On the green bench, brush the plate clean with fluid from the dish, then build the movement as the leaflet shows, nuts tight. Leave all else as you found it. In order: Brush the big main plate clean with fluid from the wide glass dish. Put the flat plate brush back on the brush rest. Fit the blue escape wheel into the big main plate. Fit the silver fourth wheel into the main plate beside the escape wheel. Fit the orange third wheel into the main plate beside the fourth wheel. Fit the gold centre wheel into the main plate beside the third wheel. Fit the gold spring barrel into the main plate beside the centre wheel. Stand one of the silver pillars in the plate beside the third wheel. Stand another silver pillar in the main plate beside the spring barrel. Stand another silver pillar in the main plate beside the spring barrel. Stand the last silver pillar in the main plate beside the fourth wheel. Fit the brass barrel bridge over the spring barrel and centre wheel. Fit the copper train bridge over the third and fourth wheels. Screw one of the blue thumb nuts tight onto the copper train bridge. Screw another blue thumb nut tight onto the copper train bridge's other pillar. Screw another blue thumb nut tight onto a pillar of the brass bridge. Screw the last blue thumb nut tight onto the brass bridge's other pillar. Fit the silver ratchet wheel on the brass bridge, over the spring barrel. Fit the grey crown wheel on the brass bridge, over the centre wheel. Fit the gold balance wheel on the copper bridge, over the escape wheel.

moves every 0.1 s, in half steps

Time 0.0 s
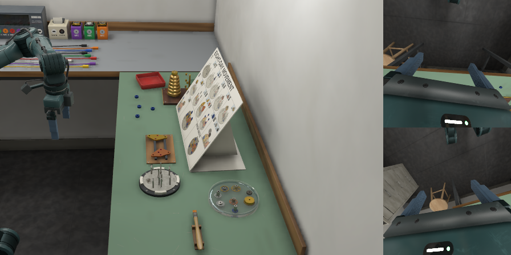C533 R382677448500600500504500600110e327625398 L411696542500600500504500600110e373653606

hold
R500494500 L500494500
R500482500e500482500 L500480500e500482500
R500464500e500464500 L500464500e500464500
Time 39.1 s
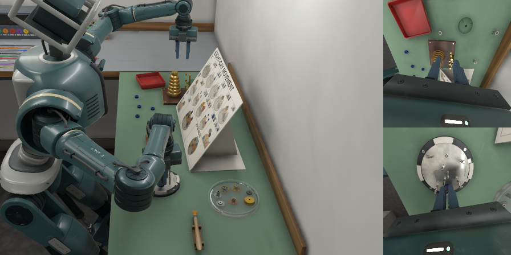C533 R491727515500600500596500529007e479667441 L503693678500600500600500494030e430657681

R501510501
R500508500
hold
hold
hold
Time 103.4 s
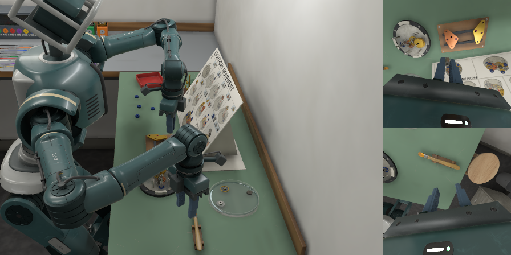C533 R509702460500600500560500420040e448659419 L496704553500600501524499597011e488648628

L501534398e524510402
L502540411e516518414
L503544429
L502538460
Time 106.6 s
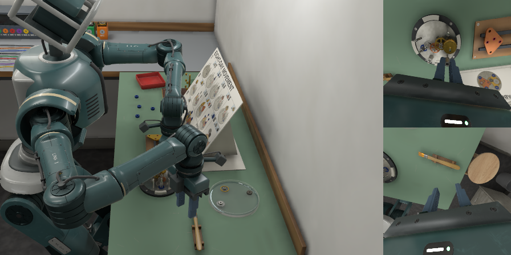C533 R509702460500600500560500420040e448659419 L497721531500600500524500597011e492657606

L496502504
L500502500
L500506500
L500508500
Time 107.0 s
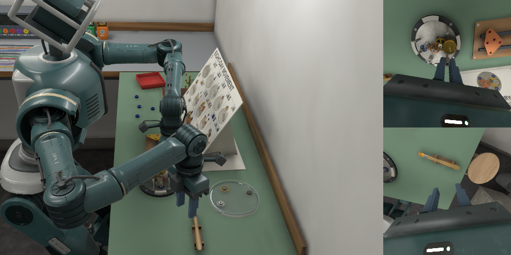C533 R509702460500600500560500420040e448659419 L497722531500600500524500597011e492657606

L500510500
L500510500
L500510500
L500508500
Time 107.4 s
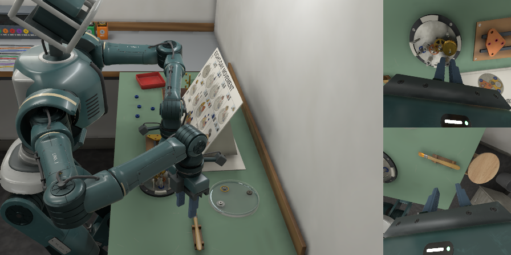C533 R509702460500600500560500420040e448659419 L497724531500600500524500597011e492659606

L500508500
L500510500
L500510500
L500510500
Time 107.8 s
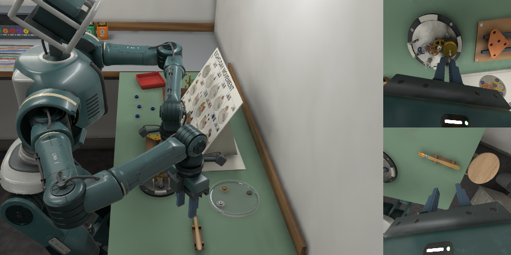C533 R509702460500600500560500420040e448659419 L497726531500600500524500597011e492660605

L500510500
L500508500
L500506500
hold
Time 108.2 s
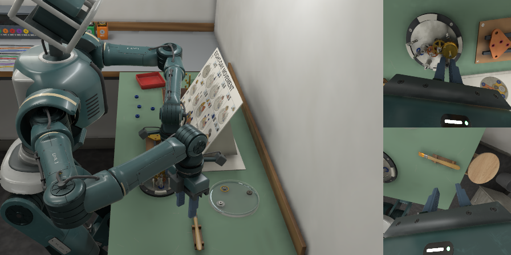C533 R509702460500600500560500420040e448659419 L497728531500600500524500597011e492661605

hold
L500500500
hold
hold
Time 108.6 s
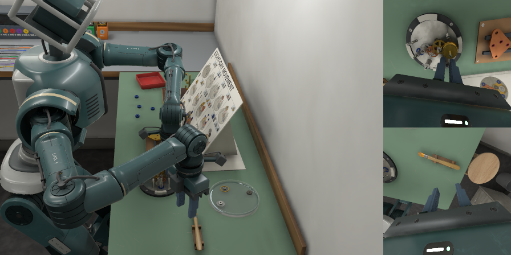C533 R509702460500600500560500420040e448659419 L497728531500600500524500597011e492661605

hold
L500500500500500500510
L500500500500500500507
hold
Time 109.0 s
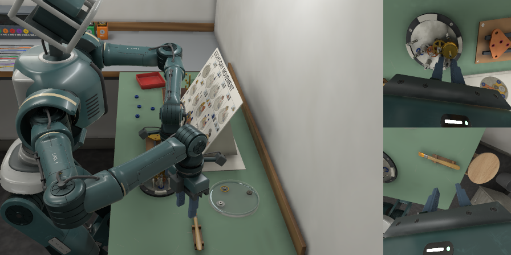C533 R509702460500600500560500420040e448659419 L497728531500600500524500597021e492661605

hold
L500498500
L500492500
L500482500
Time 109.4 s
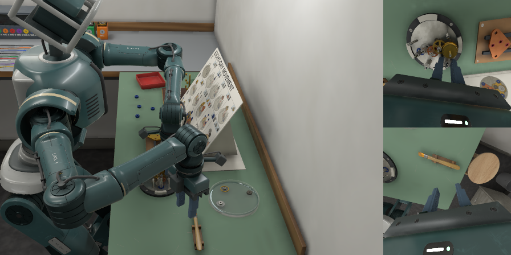C533 R509702460500600500560500420040e448659419 L497727531500600500524500597018e492660605

L500464500
L500454500
L500462500
L500476500
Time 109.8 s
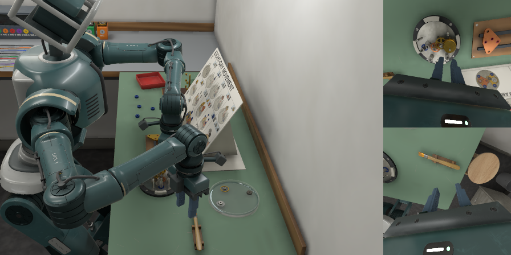C533 R509702460500600500560500420040e448659419 L497719531500600500524500597018e492656606

L501490501
hold
hold
hold
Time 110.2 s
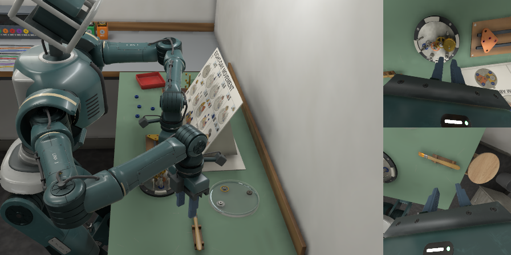C533 R509702460500600500560500420040e448659419 L497717531500600500524500597018e492656606

B499502496
B497508484
B495516469
B493523455
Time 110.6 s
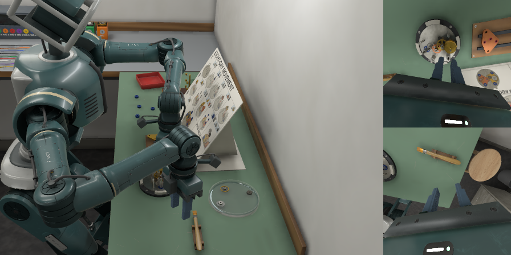C533 R504702459500600500557500418040e441659420 L495717530500600500529500596018e493656605

B491528445
B490531438
B490532436
B491530439
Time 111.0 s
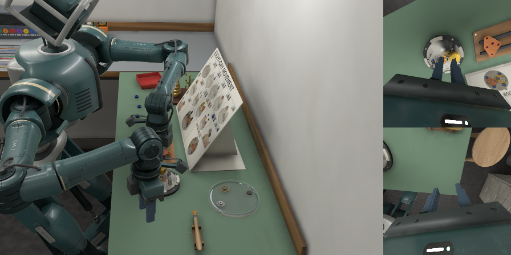C533 R484702456500600500543500410040e412659429 L487717528500600500544500590018e498656601

B492527446
B493522455
B495516468
B498507485
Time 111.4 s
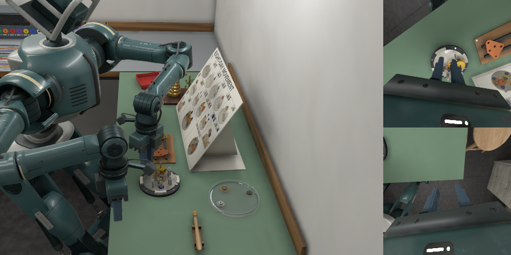C533 R464701456500600500527500404040e392659439 L479717526500600500558500582018e501656598

hold
hold
hold
hold
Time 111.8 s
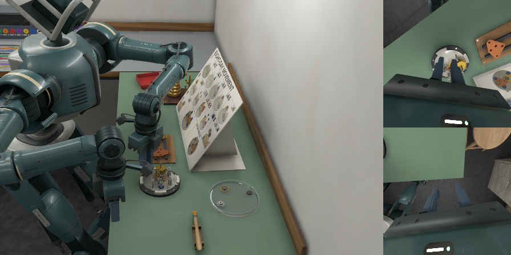C533 R464702455500600500527500404040e392659439 L479717526500600500558500581018e501656597

hold
L501498501500500500504
L502492509
L506482519500498500500
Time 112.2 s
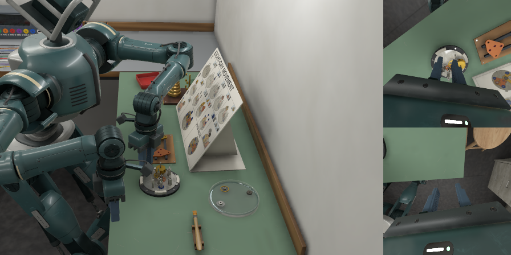C533 R464702455500600500527500404040e392659439 L479717527500600500558500581022e502655598

L512474543500496500500
L519472567500496500500
L525474586500494500500
L527474594500492500500
